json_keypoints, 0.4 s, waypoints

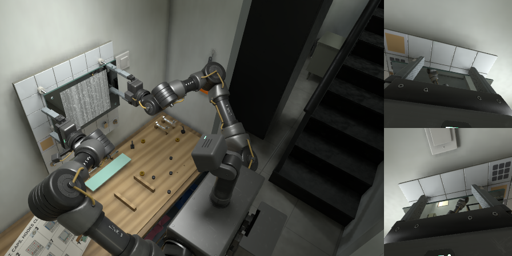R 680 -222 555, 100 -9 -1, -1 0 -100, 109. L 697 117 554, 100 -2 -1, 1 0 100, 110. Base. Camera -57 506 1315, 31 -64 -70, -84 -54 12
{"right": {"points": [560.2, -211.9, 556.4, 680.4, -222.2, 619.6, 679.0, -222.4, 490.7]}, "left": {"points": [576.6, 119.1, 555.5, 697.3, 117.1, 619.3, 695.9, 117.0, 489.3]}, "base": [0.0, 0.0, 0.000]}

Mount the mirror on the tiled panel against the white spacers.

{"right": {"points": [560.6, -203.1, 558.9, 680.4, -210.1, 623.2, 680.3, -209.9, 494.4]}, "left": {"points": [576.1, 111.0, 557.7, 696.4, 105.5, 621.9, 695.5, 105.2, 491.9]}}
